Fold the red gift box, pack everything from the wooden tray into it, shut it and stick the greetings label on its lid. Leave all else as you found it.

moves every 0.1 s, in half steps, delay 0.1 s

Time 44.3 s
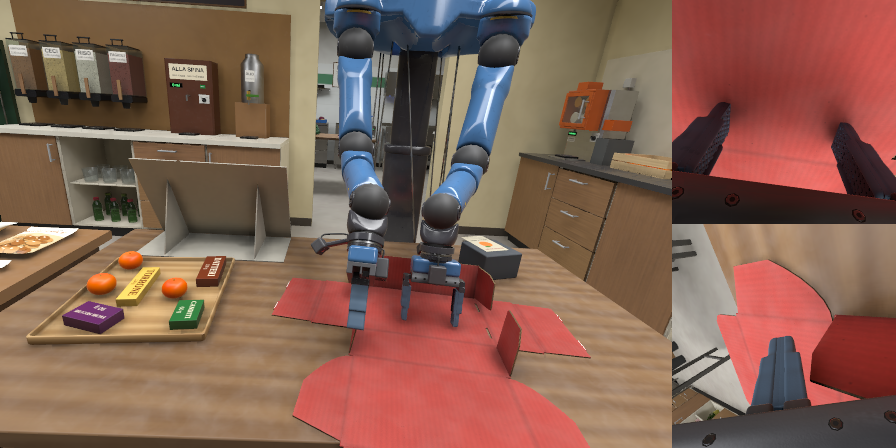C519 R509589379491578439512562578000e511529493 L551605410496597475599500486093e590531493

R504484524
R505480533
R505480540506500498500
R507482546513500498500
R507486550518500498500
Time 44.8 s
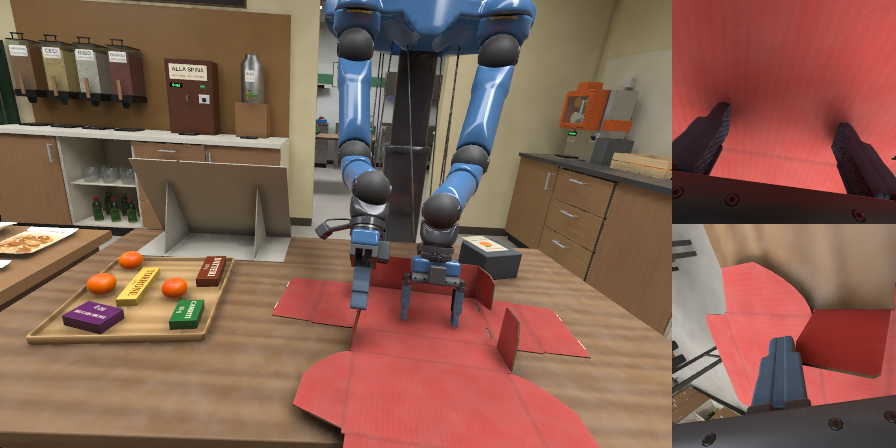C519 R511583388492580441512560579000e511535503 L551605410496597475599500486093e590531493

R507492553519500497500
R508500558522500497500
R508506562522500497500
R508516562522500497500
R508522558522500497500
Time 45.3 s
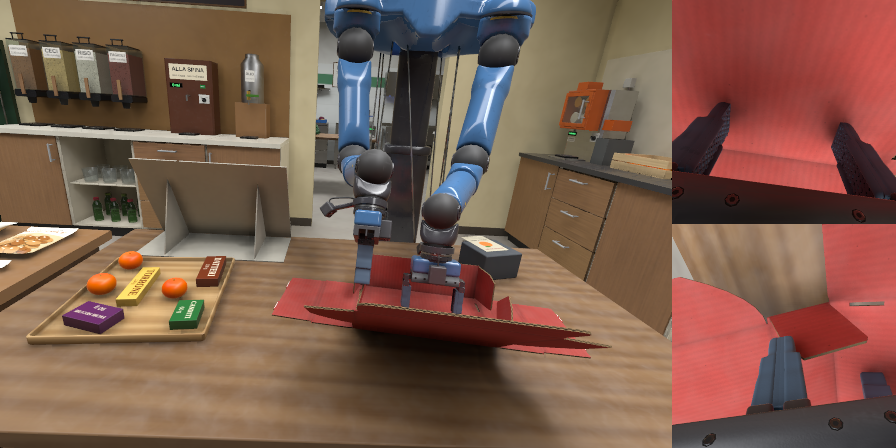C519 R513580404493589454513546588000e511539510 L551605410496597475599500486093e590531493

R506526549521500498500
R505526540518500498500
R505530528515500497500
R502532521511500498500
R500524510
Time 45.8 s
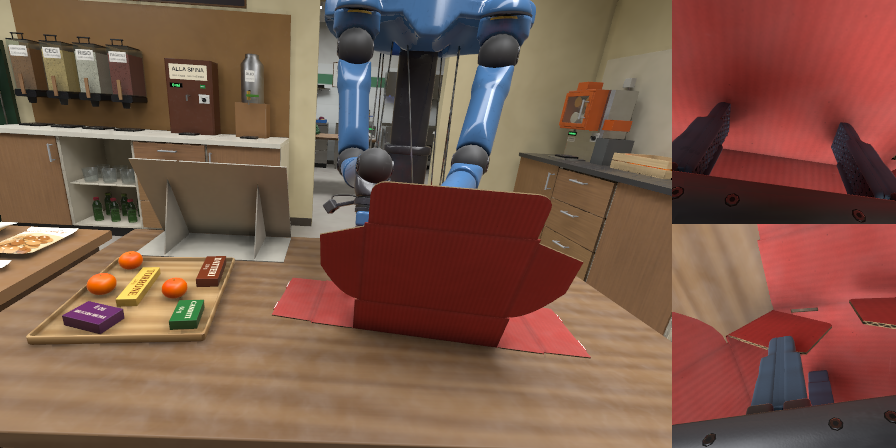C519 R515584415495594467514534593000e511540513 L551605410496597475599500486093e590531493

hold
R498512494503500501500
hold
L502516503503506498500
L507484510506534491500
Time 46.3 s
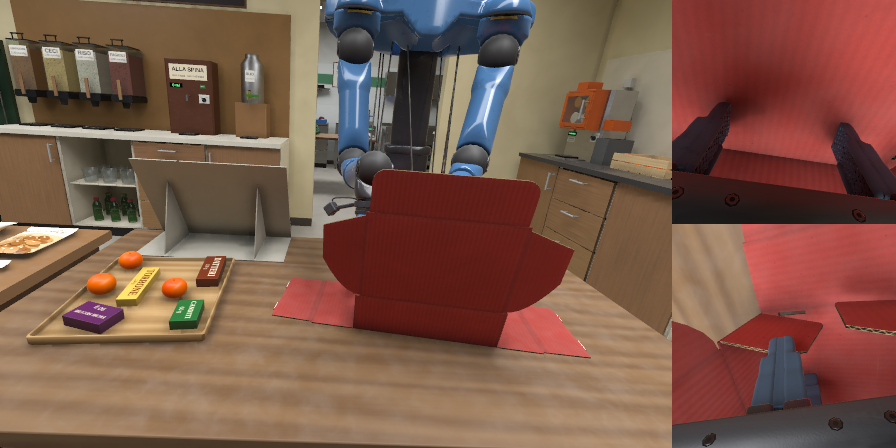C519 R515586417495595469514531594000e511541514 L551605410496597475599500485093e590531493

L513444520509568482500
L516412520509582482500
L521408524510584483500
L532412522509586484500
L546422515510586486500
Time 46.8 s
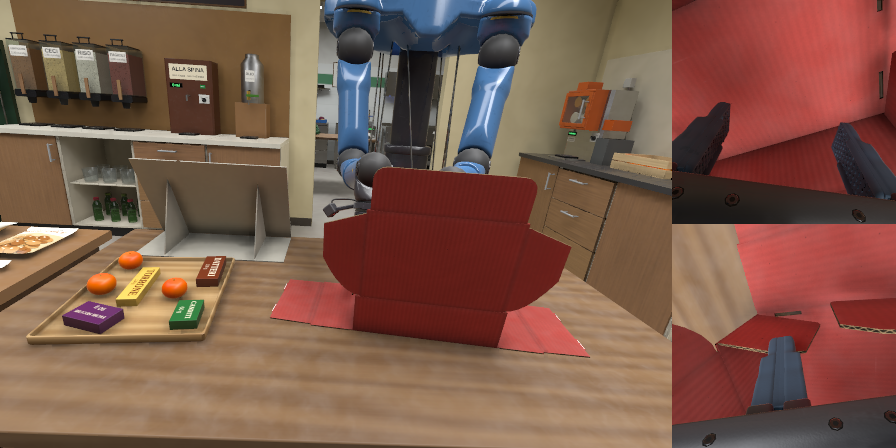C519 R515587417495595469514531594000e511541514 L555587416497599485569491428094e594534495

L568448507511584488500
L587476500512584489500
L595500494512586492500
L593510491510582493500
L570512494508564494500
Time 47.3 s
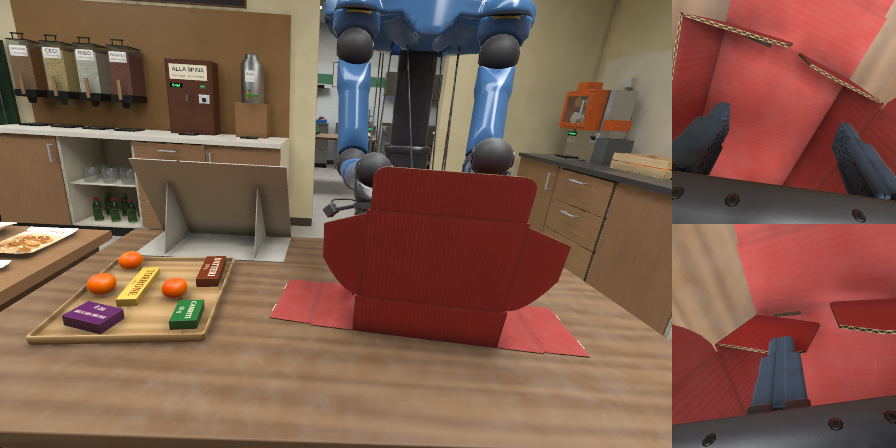C519 R515587417495595469514531594000e511541514 L576578416498600496495496400094e602535493

L545508496505542497500
L522504497503520498500
L507502500502506499500
hold
hold
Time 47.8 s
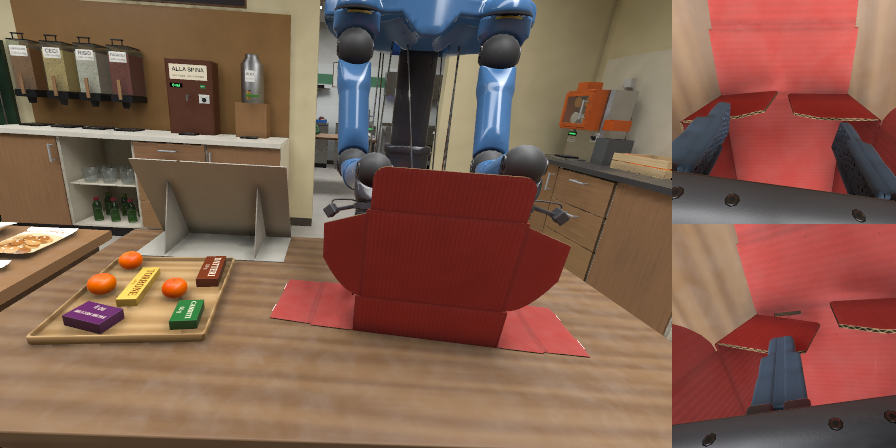C519 R515587417495595469514531594000e511541514 L585580415500600500468500405094e604534492

hold
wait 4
L496518501500498500500
L492534503500496500500
L495530503500496500500
L498520501500498500480
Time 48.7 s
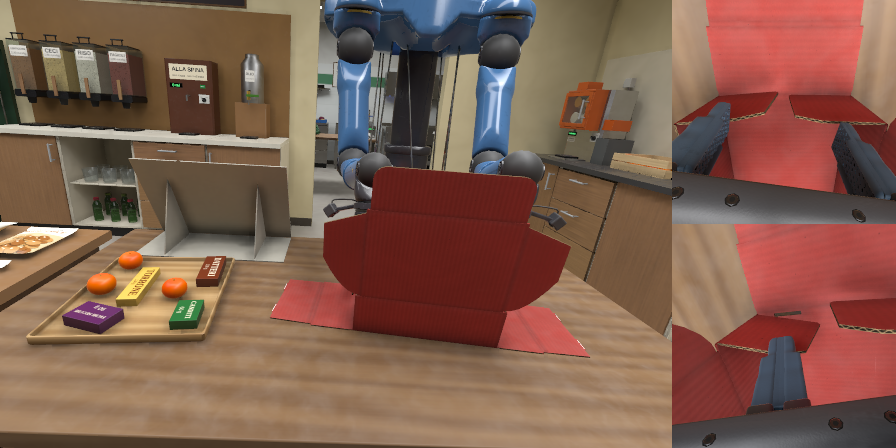C519 R515587417495595469514531594000e511541514 L584583416500600500470500405094e604535493

L500514500
L499514503
L500516500
L499514498
L501518497
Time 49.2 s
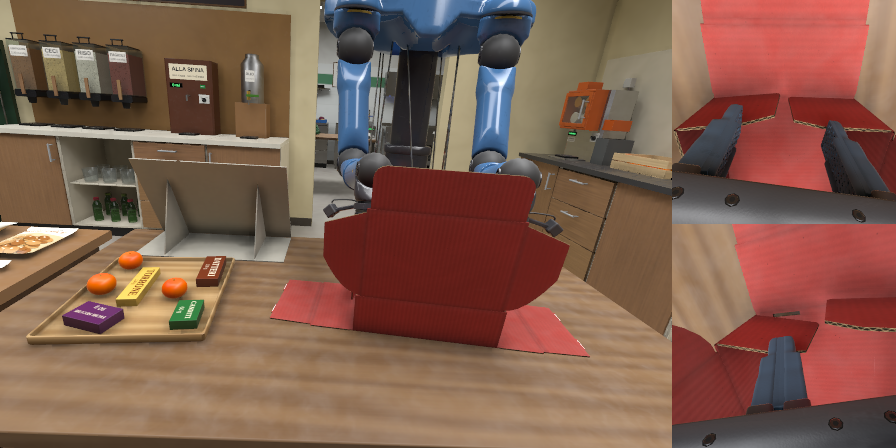C519 R515587417495595469514531594000e511541514 L584586416500600500471500404072e604534493

L499522496
L499524496
L501526497
hold
hold
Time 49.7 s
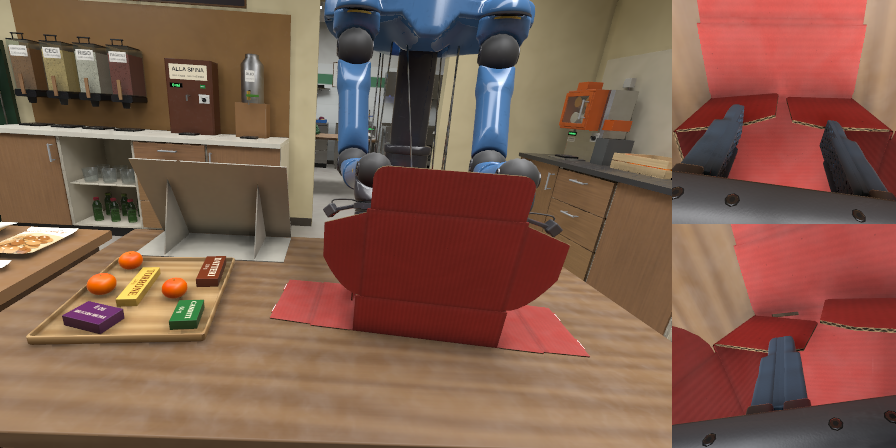C519 R515587417495595469514531594000e511540514 L584586415500600498471498404071e604535493

R479468497500522493500
R455440504497546485500
R420456510494566477500
R393492517495580472500
R380516516497584471500
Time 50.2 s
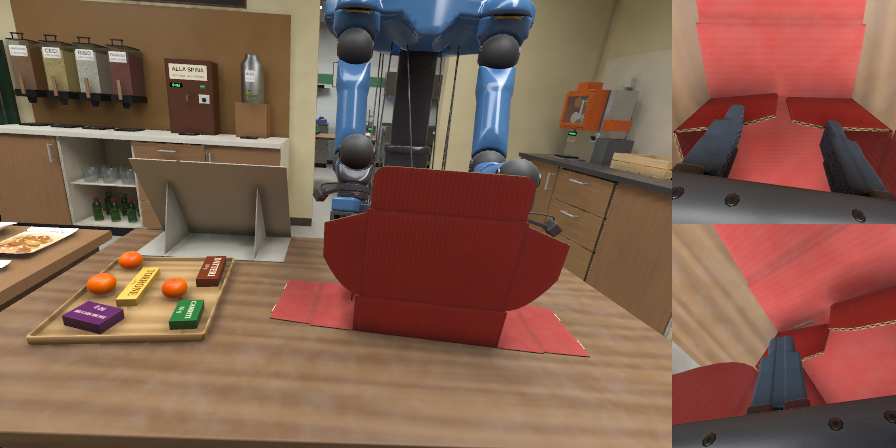C519 R502578420496595468552530580000e508541515 L584586415500600498471498404071e604535493

R381526513495586472500
R386540510495586472500
R394554507495584472500
R413574500495580472500
R438588498495572475500
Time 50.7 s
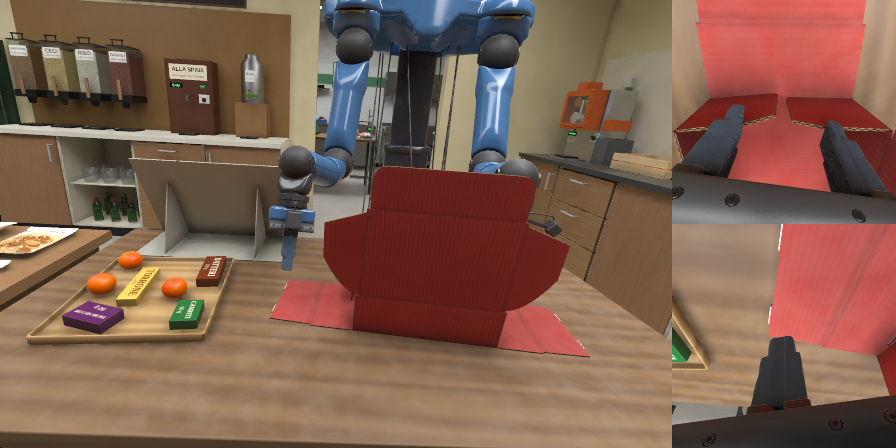C519 R469590424496594466600506507000e497542518 L583586415500600498471498404071e604535493

R467580498497544485500
R489558495
R500532493
hold
hold
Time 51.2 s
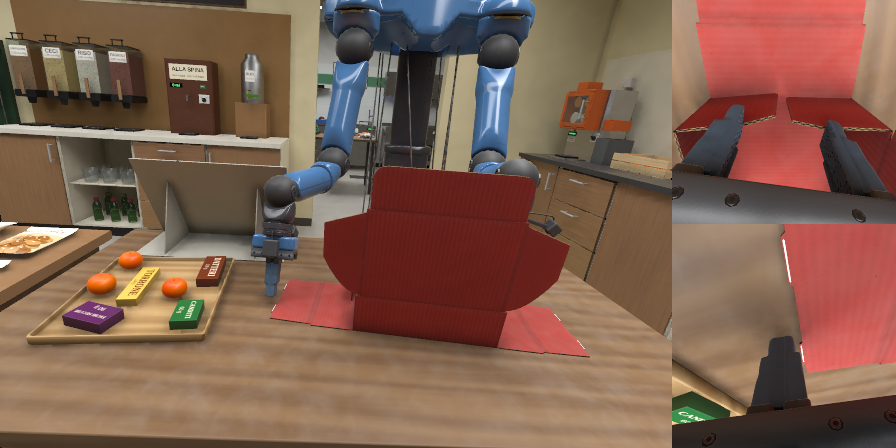C519 R465603424496594466599500488000e496541518 L583586415500600498471498404071e604535493

hold
hold
hold
R503504493
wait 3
R498510494
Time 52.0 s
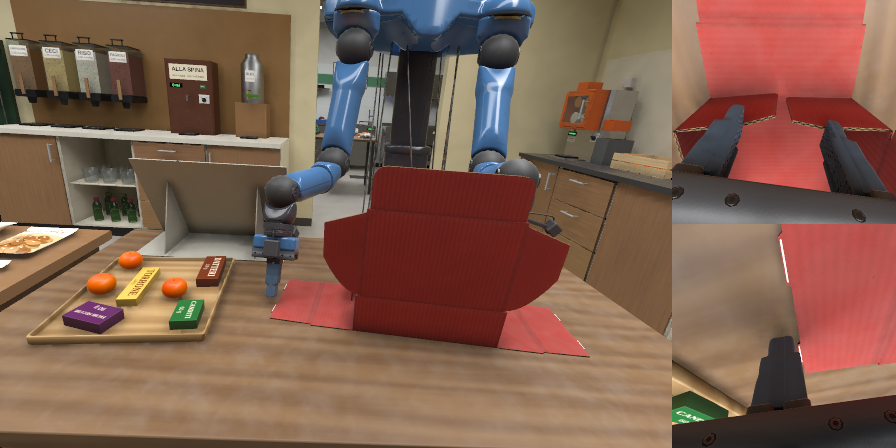C519 R465603424496594466599500488000e496541518 L583586415500600498471498404071e604535493

R497516492
R498518494
R501516494
R508512494
R513506494
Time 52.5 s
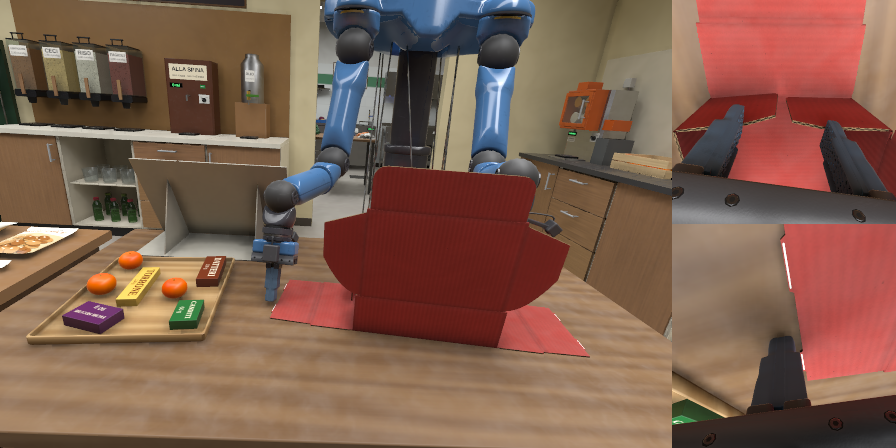C519 R465606424496594466599500488000e496541517 L583586415500600498471498404071e604535493

R517506493
R516506492
R510500493
R507494493
R507488493
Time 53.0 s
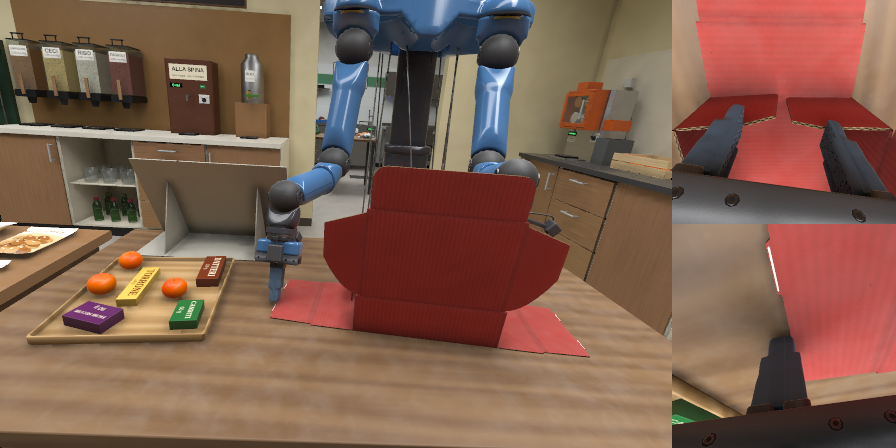C519 R467605424495594466599501488000e497541518 L583586415500600498471498404071e603535493

R510482493
R512476492
R514472493
R519468492
R525468490
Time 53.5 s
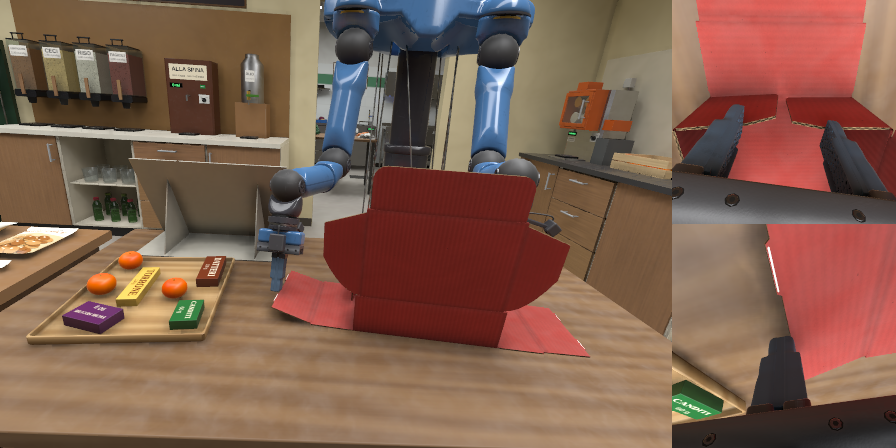C519 R469598424495594466599501488000e497542518 L583586415500600498471498404071e603535493

R529470490
R534472489
R539476490
R541482489
R545490489
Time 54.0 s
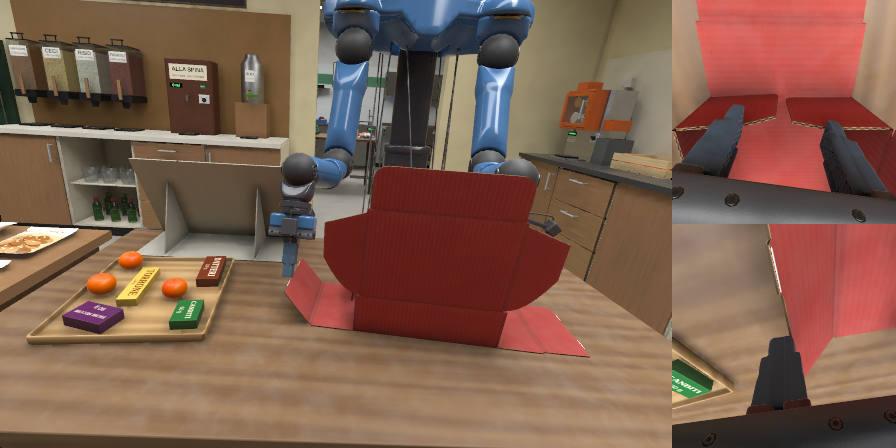C519 R476589423495594466599501488000e499542518 L583586415500600498471498404071e603535493

R548494489
R550486488
R550474488502500499515
R545462489
R543458488500500500535
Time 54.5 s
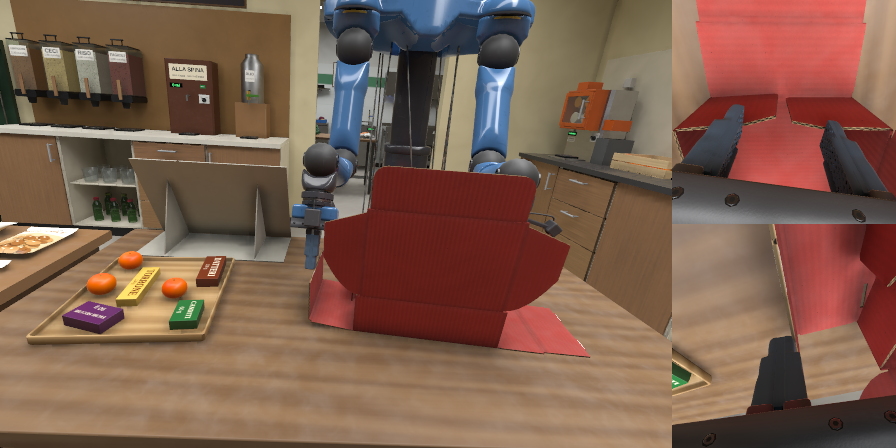C519 R489581421495594466599500488000e503542517 L583586415499600498471498404071e604535493

R543462488
R545468489501500497540
R550478488501500497536
R556488486500500500540
R558500485500500500527
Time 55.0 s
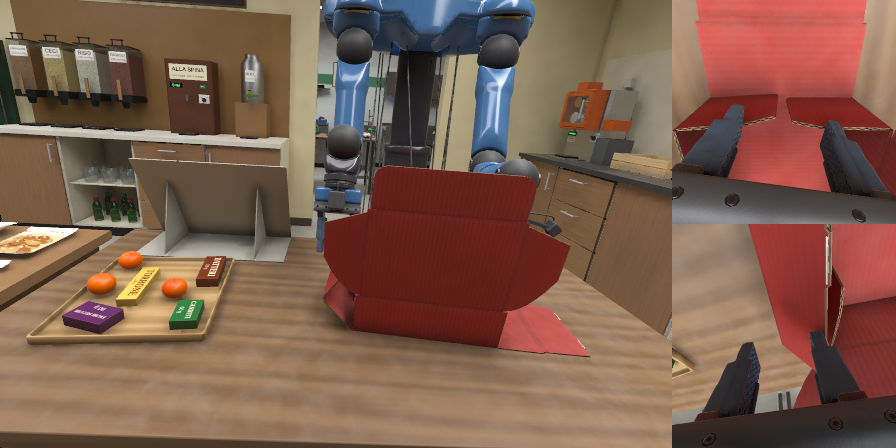C519 R502573420496594466599500488062e507541515 L583586415500600498471498404071e604535493

R558510485500500500532
R552522487
R544532490
R537540490
R530544492502500499495
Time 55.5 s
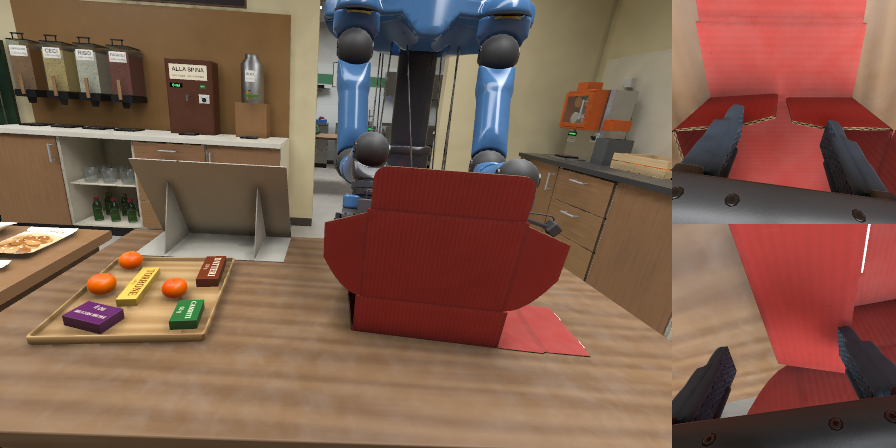C519 R515578418496594465599500487094e511541515 L583586415499600498471498404071e604535493

R519538492
R506532494500500500486
R501534494
R502538496503500501475
R504540495
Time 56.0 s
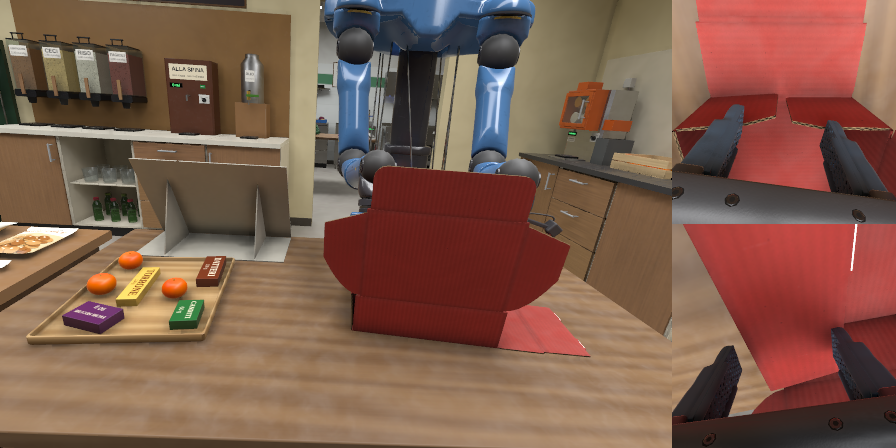C519 R518586417496594465599499487076e511541515 L583586415499600498471498404071e604535493

R501538494501498502486
R497536495
R493544497503500501486 L502524499504500499508
R491538497
R495538496501500497484 L499522498
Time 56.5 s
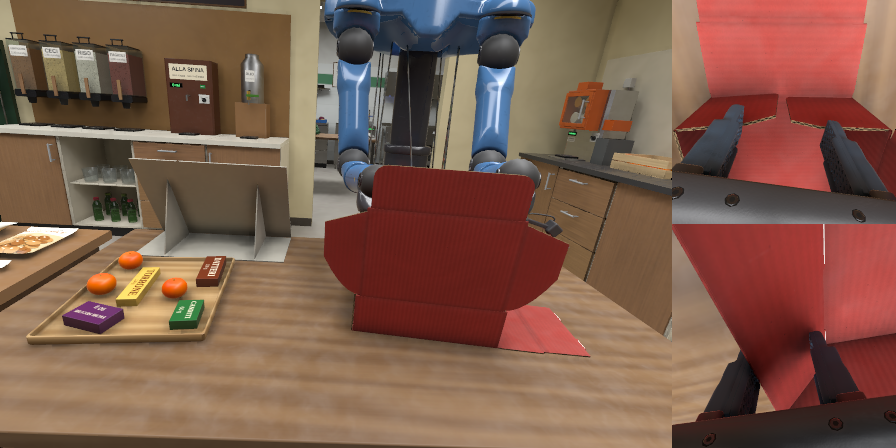C519 R516595417495594466599500488044e511541516 L583586415500600498471498404072e603534492

R489528495 L502522499
R491524497500500500490
R482522498501500504500
R476520497503500508493
R474520498503500512500
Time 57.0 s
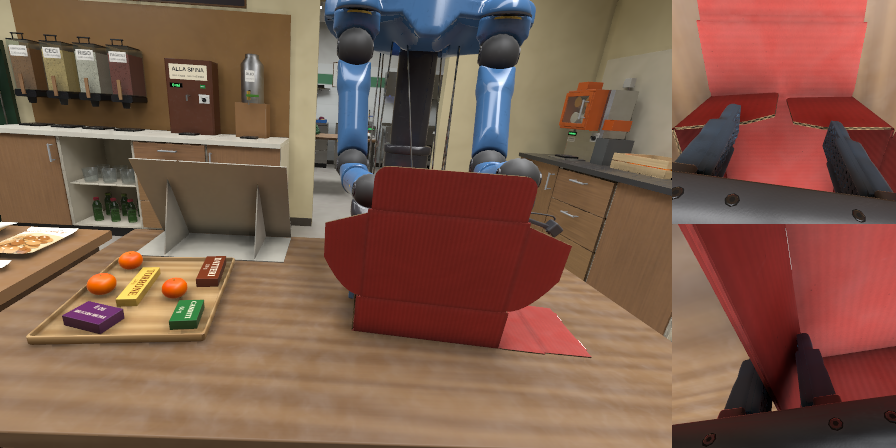C519 R513598418494594466599502488022e510542516 L584586415499600498471498404077e604534492

R478518496503500515500
R483516497
hold
hold
hold
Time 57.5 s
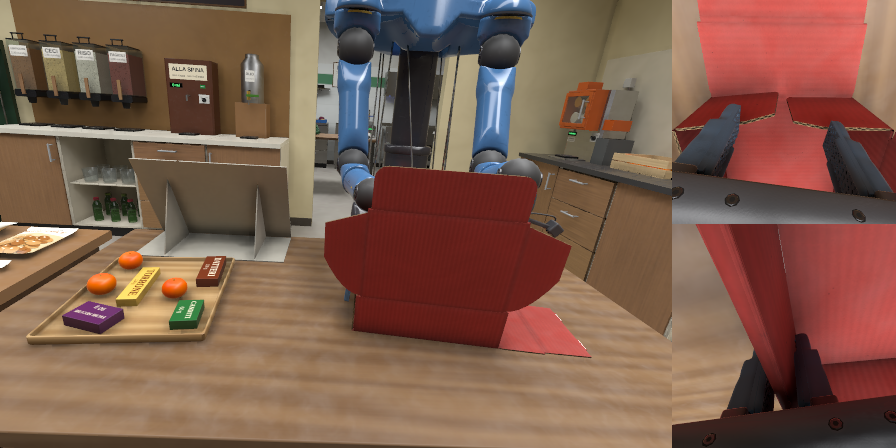C519 R511600418489594466599507488022e511542516 L584586415499600498471498404077e604534492

hold
hold
hold
hold
hold
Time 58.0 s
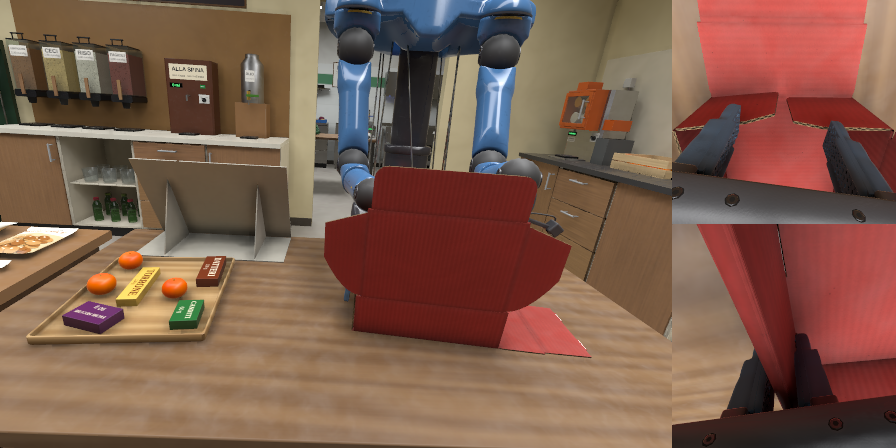C519 R511600418489594466599507488022e511542516 L584586415499600498471498404077e604534492

hold
R492512498
R493514497501502502500
R492520498
R492522498
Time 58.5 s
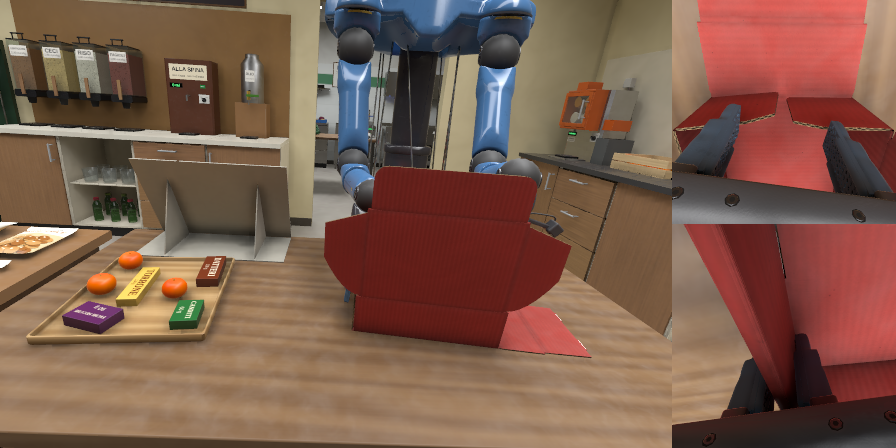C519 R511601418489593466599508487022e511542516 L584586415499600498471498404077e603534492

R492524498
R492526496
R493530497
R493534497
R493534497
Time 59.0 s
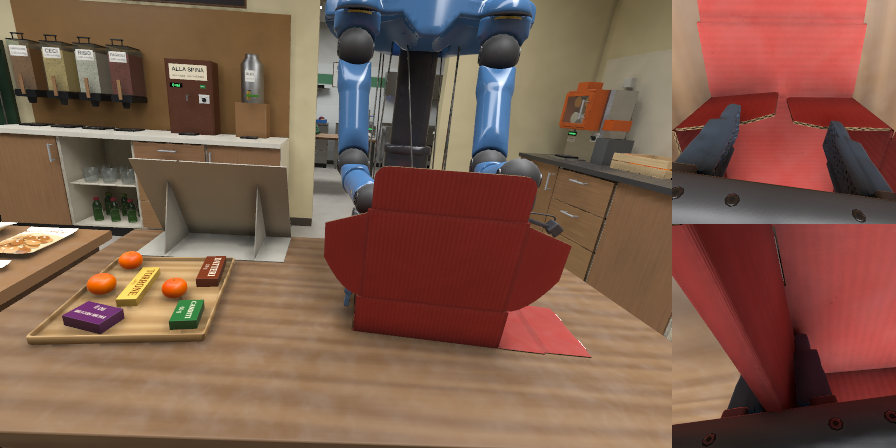C519 R511603418489594467599507487022e511541516 L584586415500600498471498404077e603534492

R495532496
R499522496499500498500
R504512495497500492487
R506504494498500489500
R506500494497500492500
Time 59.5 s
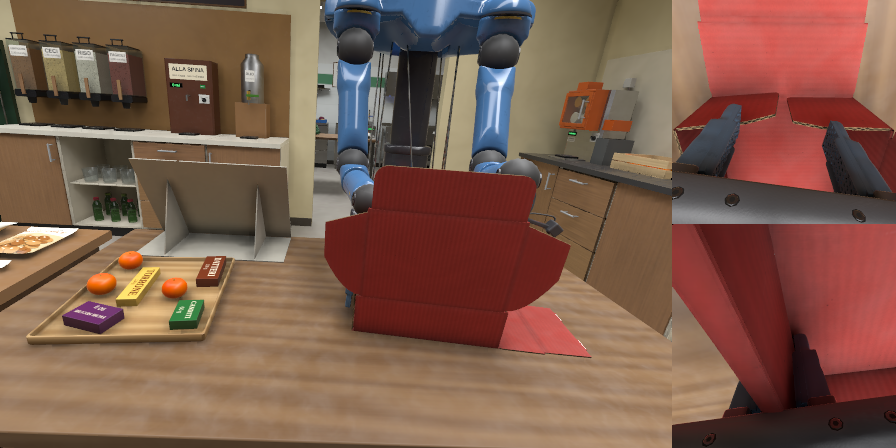C519 R512603418494594467599502487020e510541516 L584586415500600499471499404075e603534492

R503500493497500495500
hold
hold
hold
hold
L509482496500482500500
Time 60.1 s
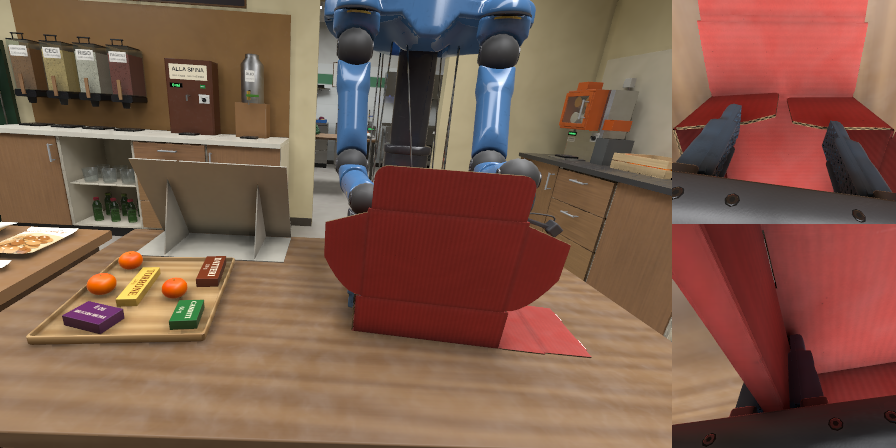C519 R513603418496594467599500487013e510542516 L583586415500600499471499404075e603534492

L523448492494460502460
L553452481489438505460
L580482480487422506460
L594500478485416510460
L595510477485416513460
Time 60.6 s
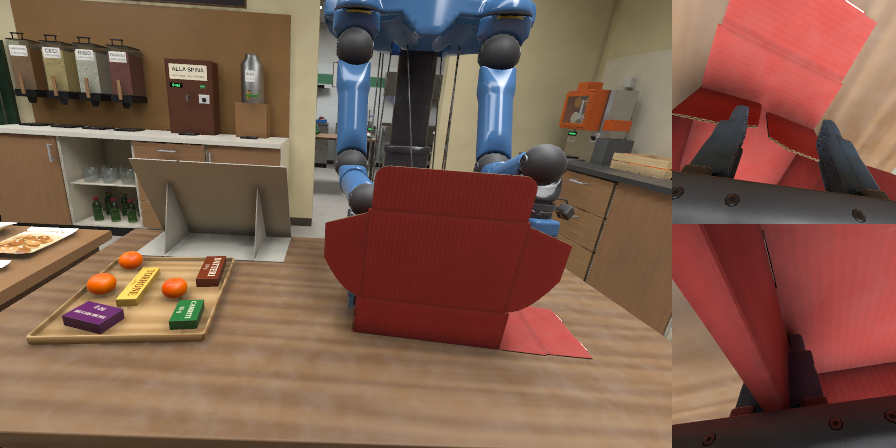C519 R513603417496594466599500487013e510542516 L599579411498599488530489405049e610537495

L594520475486418515460
L590530476487418516461
L586538478486418519500
L579548481486420522500
L562564485485424524500
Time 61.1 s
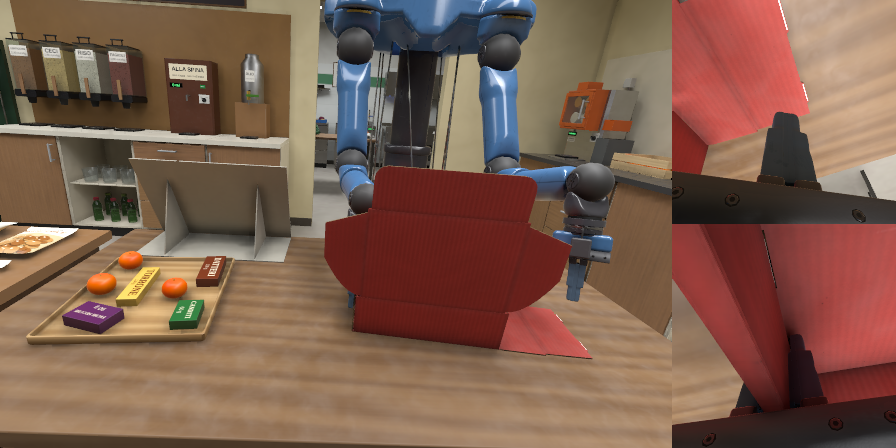C519 R513603417496594466599500487013e510542516 L623588404496596473589491456000e619539499

L541574489487432523500
L520568494493458514500
L504552499
L498528501
L498510501
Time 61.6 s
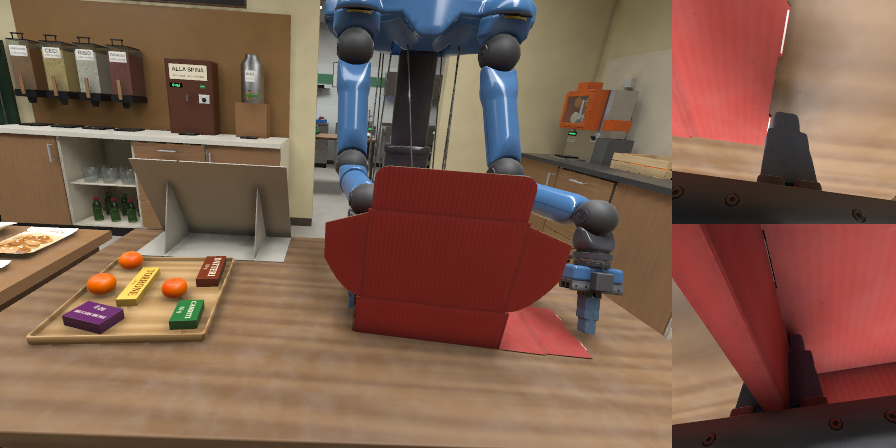C519 R513603417496594466599500487013e510542516 L629603403495594466599501487000e621540501

hold
hold
L501506497
L502512496
L502512496
